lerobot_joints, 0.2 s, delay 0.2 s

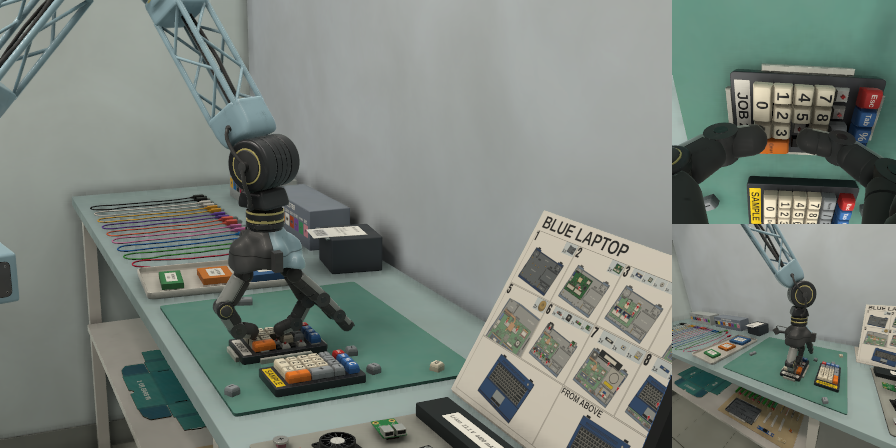R joints 9 35 -36 120 35 36 -57, 493 -345 38, 0 1 -100, 98 -21 -1, 25, tips 0 -27 158, 30 124 157, 0 21 161, -30 124 157. Torso joints 438. Camera -206 -1581 561, 54 81 -24, 83 -56 -1
{"j1.pos": 9.0, "j2.pos": 35.0, "j3.pos": -36.2, "j4.pos": 119.8, "j5.pos": 35.1, "j6.pos": 36.5, "j7.pos": -57.4, "grip.pos": 16, "thumb_x.pos": 0.0, "thumb_y.pos": -26.7, "thumb_z.pos": 157.7, "index_x.pos": 30.3, "index_y.pos": 124.2, "index_z.pos": 157.4, "middle_x.pos": 0.0, "middle_y.pos": 21.2, "middle_z.pos": 160.5, "ring_x.pos": -30.3, "ring_y.pos": 124.1, "ring_z.pos": 157.4, "t1.pos": 437.9}

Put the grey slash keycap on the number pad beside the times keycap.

{"j1.pos": 9.2, "j2.pos": 37.1, "j3.pos": -37.5, "j4.pos": 113.1, "j5.pos": 33.8, "j6.pos": 41.5, "j7.pos": -53.0, "grip.pos": 14, "thumb_x.pos": 0.0, "thumb_y.pos": -24.7, "thumb_z.pos": 157.7, "index_x.pos": 30.3, "index_y.pos": 124.5, "index_z.pos": 157.0, "middle_x.pos": 0.0, "middle_y.pos": 21.8, "middle_z.pos": 160.5, "ring_x.pos": -30.3, "ring_y.pos": 124.3, "ring_z.pos": 157.4, "t1.pos": 437.8}
